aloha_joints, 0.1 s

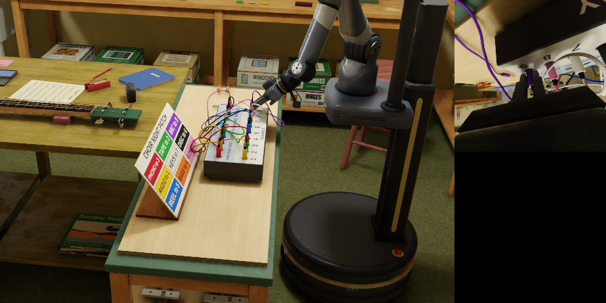R joints -49 39 113 -90 39 138, 439 229 98, 71 -13 -69, 17 99 -2, 14. Torso joints 529. Base. Camera 362 2149 998, 8 -87 -49, -99 -10 2
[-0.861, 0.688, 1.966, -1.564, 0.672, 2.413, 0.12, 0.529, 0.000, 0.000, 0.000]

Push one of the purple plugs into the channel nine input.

[-0.858, 0.687, 1.968, -1.566, 0.671, 2.413, 0.26, 0.530, 0.000, 0.000, 0.000]
